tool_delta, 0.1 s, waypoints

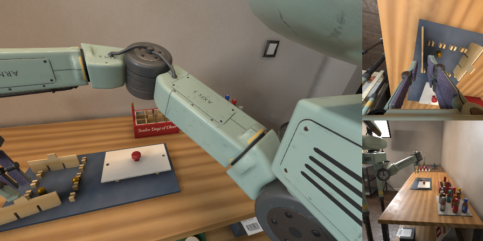R -352 313 236, 19 98 9, -45 0 89, 22. Base. Camera 418, 2 50 87, 100 -3 0

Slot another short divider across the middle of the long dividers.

R504499521500500499500 B500500500
